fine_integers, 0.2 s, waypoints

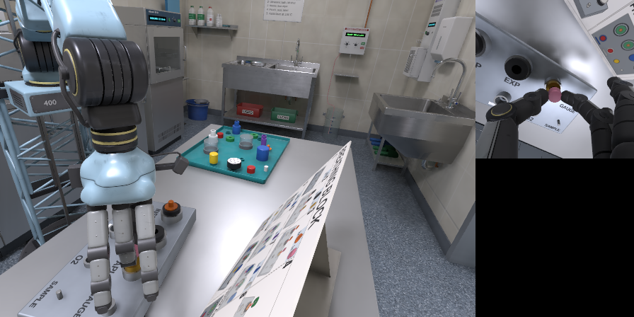R 845 -187 103, 7 -5 -100, 84 -54 9, 18, tips 0 -22 175, 30 96 176, 0 20 177, -30 98 176. Base. Camera 1181 -348 439, -55 72 -43, 77 63 6
84541,-18729,10255,26888,14736,631,1814,0,-2185,17528,3034,9591,17612,0,1959,17706,-3034,9794,17553,0,0,0

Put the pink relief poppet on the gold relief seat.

84520,-18709,9592,27104,14857,390,312,0,-1133,17136,3034,9553,17630,0,345,17071,-3034,9784,17560,7,0,3
